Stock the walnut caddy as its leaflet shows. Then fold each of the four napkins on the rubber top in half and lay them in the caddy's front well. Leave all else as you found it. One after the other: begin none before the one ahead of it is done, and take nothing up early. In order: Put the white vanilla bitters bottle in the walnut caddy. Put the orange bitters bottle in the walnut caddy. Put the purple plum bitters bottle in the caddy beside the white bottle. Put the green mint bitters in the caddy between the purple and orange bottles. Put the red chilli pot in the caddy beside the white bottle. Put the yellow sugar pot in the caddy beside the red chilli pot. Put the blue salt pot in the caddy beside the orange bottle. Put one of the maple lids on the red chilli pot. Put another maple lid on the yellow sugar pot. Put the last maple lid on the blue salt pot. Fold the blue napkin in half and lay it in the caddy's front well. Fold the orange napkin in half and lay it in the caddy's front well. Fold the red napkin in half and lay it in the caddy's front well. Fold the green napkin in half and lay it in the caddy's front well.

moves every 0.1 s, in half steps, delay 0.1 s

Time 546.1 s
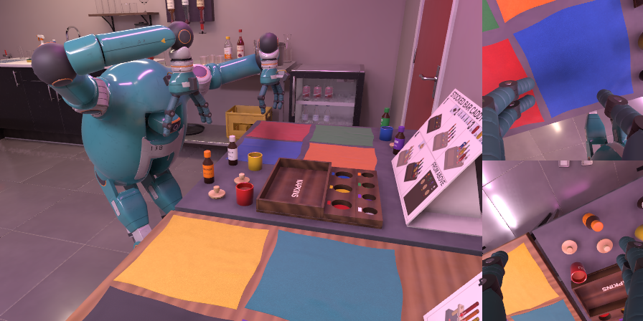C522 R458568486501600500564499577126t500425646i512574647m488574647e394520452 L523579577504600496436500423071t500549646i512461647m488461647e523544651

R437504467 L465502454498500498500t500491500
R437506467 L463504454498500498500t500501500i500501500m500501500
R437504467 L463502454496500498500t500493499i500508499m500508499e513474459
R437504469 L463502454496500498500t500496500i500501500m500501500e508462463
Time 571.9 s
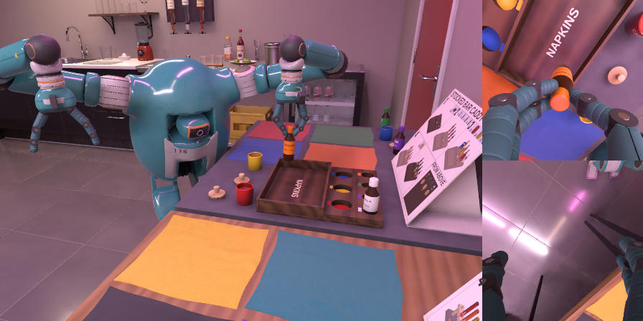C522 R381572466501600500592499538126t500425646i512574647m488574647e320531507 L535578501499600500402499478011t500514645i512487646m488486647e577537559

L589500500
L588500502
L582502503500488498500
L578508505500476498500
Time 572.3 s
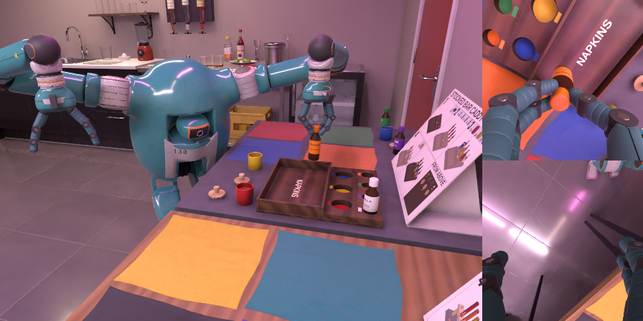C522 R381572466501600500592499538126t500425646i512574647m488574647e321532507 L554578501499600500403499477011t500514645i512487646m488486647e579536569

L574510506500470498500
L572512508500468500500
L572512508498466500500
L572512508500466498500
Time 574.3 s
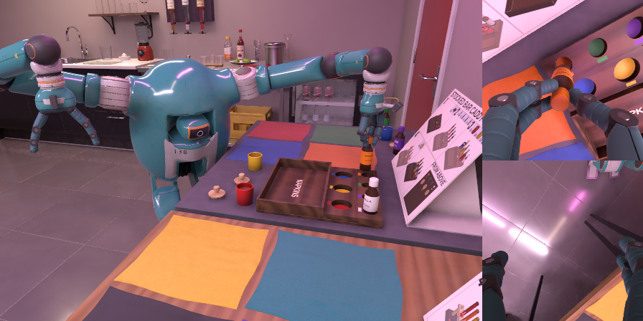C522 R381572466501600500592499538126t500425646i512574647m488574647e321532506 L592587497502600502426503433011t500514645i512487646m488486646e580540570

L502516496
L500510500
hold
hold
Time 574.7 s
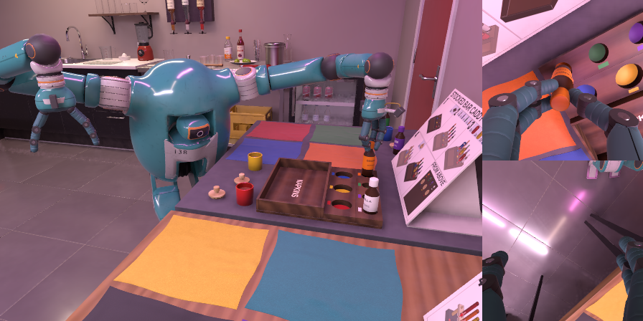C522 R381572466501600500592499538126t500425646i512574647m488574647e321532506 L593590496502600502426503433011t500514645i512487646m488486646e580541568

hold
L500502502
L498506502
L498508500
L498510500502500500500
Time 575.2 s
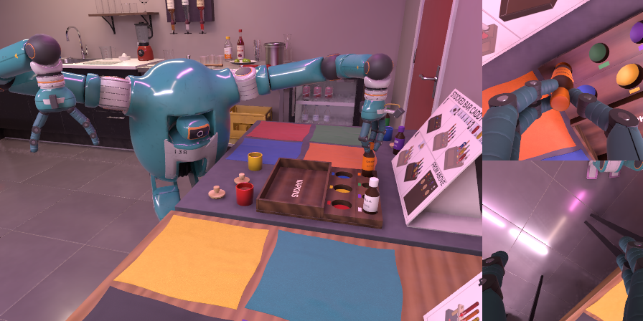C522 R381572466501600500592499538126t500425646i512574647m488574647e321532506 L592591496502600502426503433011t500514645i512487646m488486646e580541568

L500510500
L500510500
L500508500
L500508500
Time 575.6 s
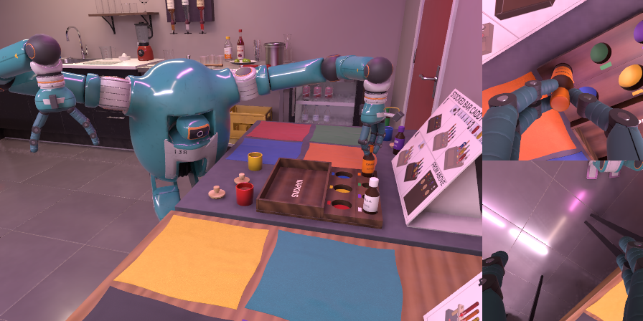C522 R381572466501600500593499538126t500425646i512574647m488574647e321532506 L592593496502600503426504433011t500514645i512487646m488486646e580542568

L500510500
L500510500
L500510500
L500498500
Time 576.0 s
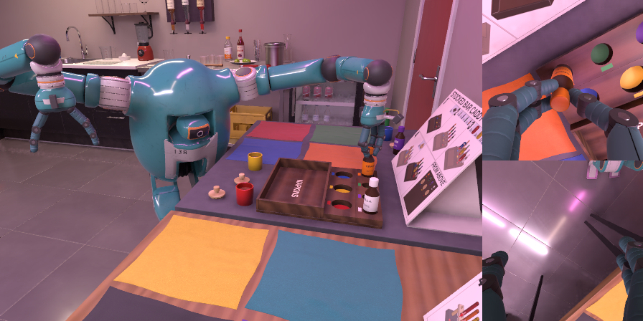C522 R381572466501600500593499538126t500425646i512574647m488574647e321532506 L592595496502600503426503433010t500514645i512487646m488486646e580542568

hold
L500500500
hold
hold
hold
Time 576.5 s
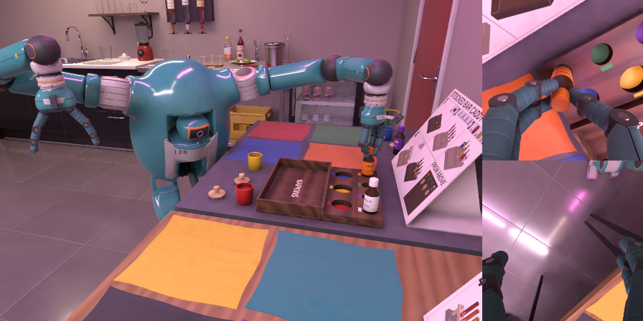C522 R381572466501600500593499538126t500425646i512574647m488574647e321532506 L592595496502600503426503433010t500514645i512487646m488486646e580542568

Lt500492497i500505498m500508497
Lt500499500i500501500m500501500
Lt500501500i500499500m500499500
Lt500503500i500498500m500497500
Lt500503500i500496500m500496500
Lt500507500i500492500m500493500
Lt500511500i500487500m500489500
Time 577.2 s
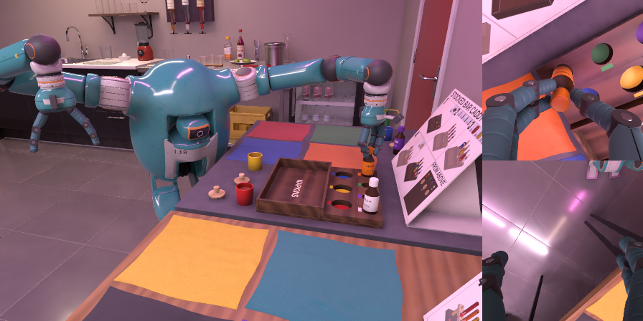C522 R381572466501600500592499538126t500425646i512574647m488574647e321532506 L592595496502600503426504433016t500517645i512485646m488483647e580542568

Li500490500m500491500
Li500494500
Lm500498500
hold
hold
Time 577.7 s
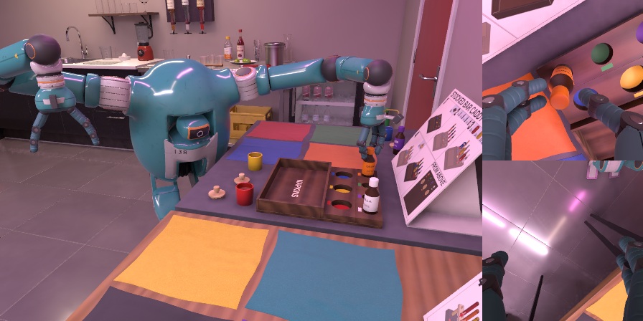C522 R381572466501600500592499538126t500425646i512574647m488574647e321532506 L592595496502600503426504433038t500528645i512473646m488473647e580542568

L500486500t500504500i500496500m500496500
L500468502
L501450506
L506444517
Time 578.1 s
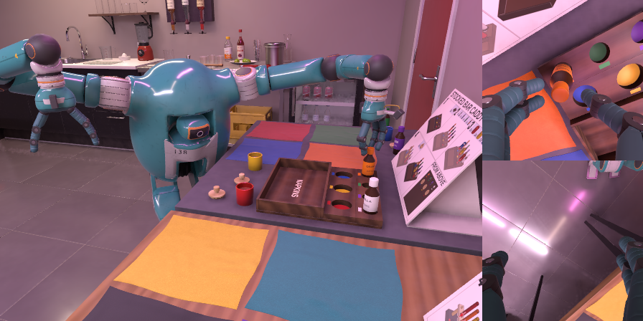C522 R381572466501600500592499538126t500425646i512574647m488574647e321532506 L592590496502600503426504433044t500531645i512470646m488470647e580542568

L518458540
L527478561
L536490576
L537496581
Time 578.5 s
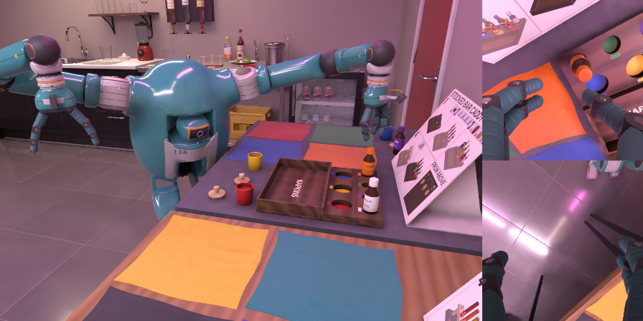C522 R381572466501600500592499538126t500425646i512574647m488574647e321532506 L597583506502600503426504433046t500532645i512469646m488469647e580538574

L537498581
L535498580
L537496581
L537496583500500500500
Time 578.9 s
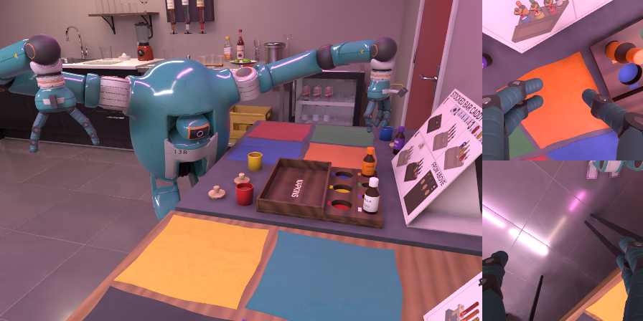C522 R381572466501600500592499538126t500425646i512574647m488574647e321532506 L605582523502600503426503433046t500532645i512469646m488469647e579535590

L537498581
L538498579
L539498569500496500500
L540500559500492500500
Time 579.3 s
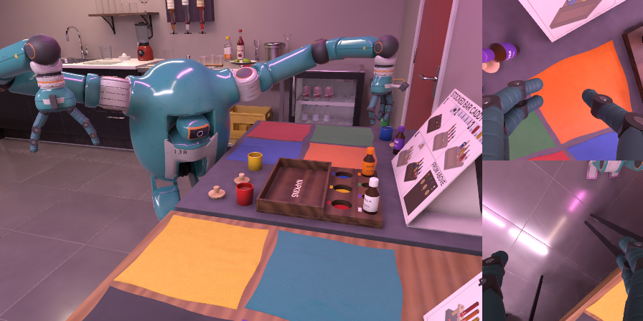C522 R381572466501600500592499538126t500425646i512574647m488574647e321532506 L614581540502600502426503433046t500532645i512469646m488469647e575531602

L542504541500482500500
L543504527498474500500
L542506517498470500500
L543506513500468500500
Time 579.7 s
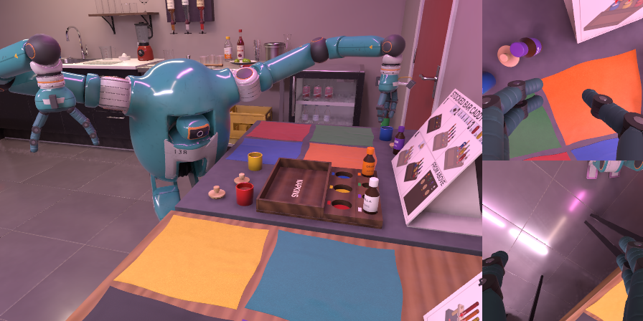C522 R381572466501600500593499538126t500425646i512574647m488574647e321532506 L623582548501600502437502422046t500532645i512469646m488469647e574530605

L543506511500468500500
L545506511498470500500
L545508513498470500500
L545508513498470500500
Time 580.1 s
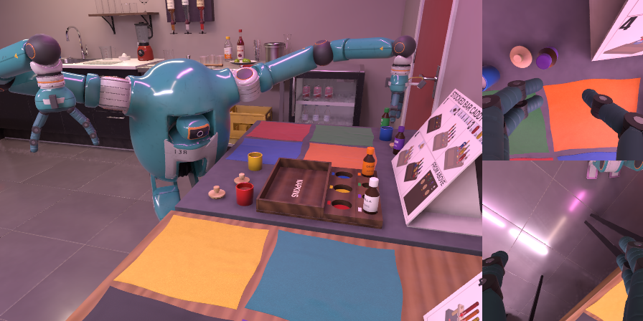C522 R381572466501600500592499538126t500425646i512574647m488574647e321532506 L633583550500600501457501410046t500532645i512469646m488469647e576532600

L541506511498470500500
L537506510500474500500
L525514507500484500500
L512522501500492500500
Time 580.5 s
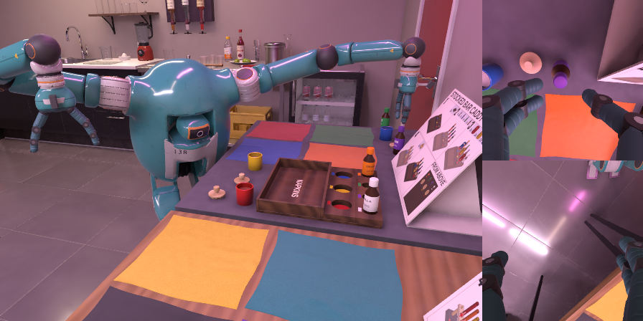C522 R381572466501600500592499538126t500425646i512574647m488574647e321532506 L641585553500600500476500403046t500532645i512469646m488469647e578535594

L504516500
L500506502500500498500
hold
L500498500
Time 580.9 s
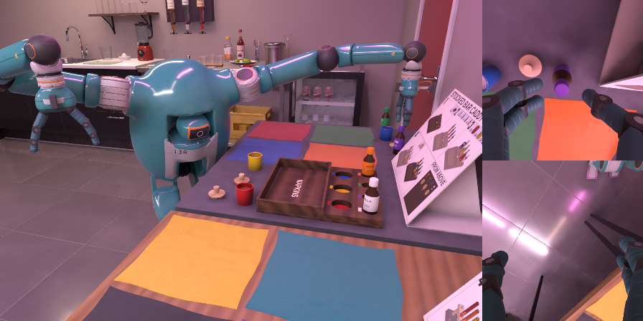C522 R381572466501600500592499538126t500425646i512574647m488574647e321532506 L642588553500600500478500403046t500532645i512469646m488469647e579536593

L500500498t500496500i500503500m500504500
L498508500t500497500i500501500m500502500
L496518502t500492499i500506500m500506499
L496530502t500499500i500501500m500502500
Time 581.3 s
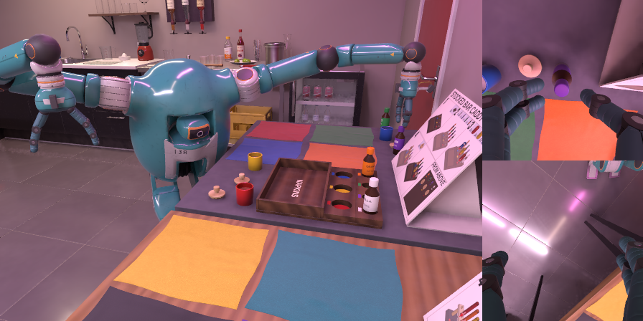C522 R381572466501600500592499538126t500425646i512574647m488574647e321532506 L642589553500600500478500403041t500529645i512471646m488471647e579536593

L498538502t500493499i500505500m500506499
L500534502t500502500i500500501m500499500
L500522500m500499500
L500510500
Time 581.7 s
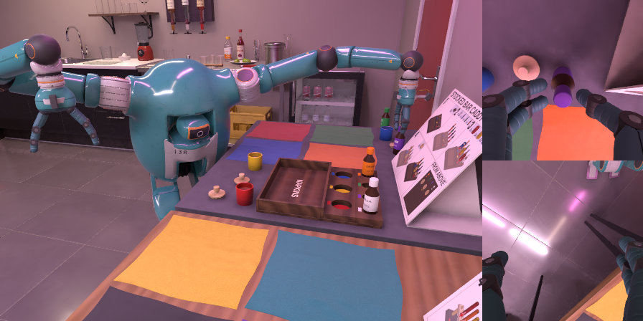C522 R381572466501600500592499538126t500425646i512574647m488574647e321532506 L641596553500600500478500403034t500526645i512474647m488475646e579536595

L500504500t500502501
hold
hold
Lt500495500i500506499m500504500
hold
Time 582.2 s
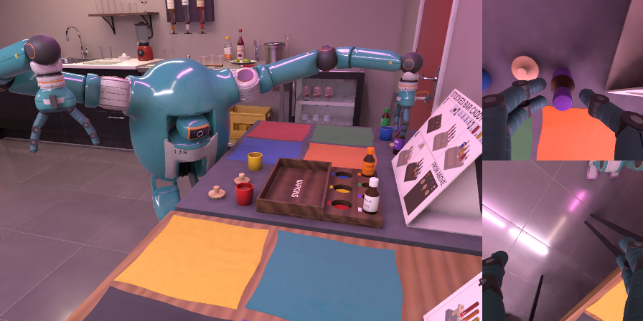C522 R381572466501600500592499538126t500425646i512574647m488574647e321532506 L641597553500600500478500403038t500529646i512473647m488473646e579537595

Lt500494500i500506500
Lt500495500i500505500m500504500
Lt500495500i500505500m500504500
Lt500495500i500505500
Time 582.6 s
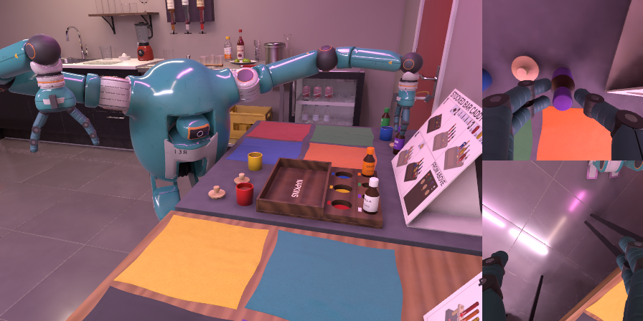C522 R381572466501600500592499538126t500425646i512574647m488574647e321532506 L641597553500600500478500403026t500522646i512480647m488478646e579537595

Lt500495500i500505500m500504500
Lt500495500i500505500m500504500
Lt500495500i500505500m500504500
Lt500499500i500505500m500504501
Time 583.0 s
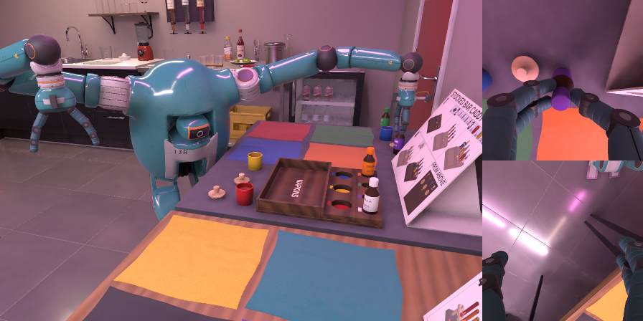C522 R381572466501600500592499538126t500425646i512574647m488574647e321532506 L641597553500600500478500403016t500516646i512485647m488482646e579537595

Li500500499m500504501
Li500500499m500505500
Lt500500499m500506499
Lt500495498i500504499m500503499
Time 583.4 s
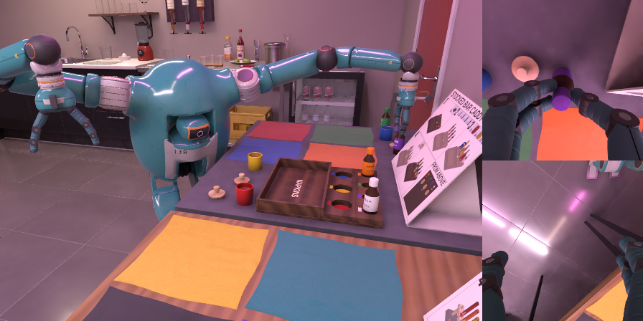C522 R381572466501600500592499538126t500425646i512574647m488574647e321532506 L641597553500600500478500403015t500517646i512485647m488486647e579537595

Lt500489496i500508498m500506498
Lt500488496
Lt500488495i500508497m500508496
Lt500488495i500509496m500509496
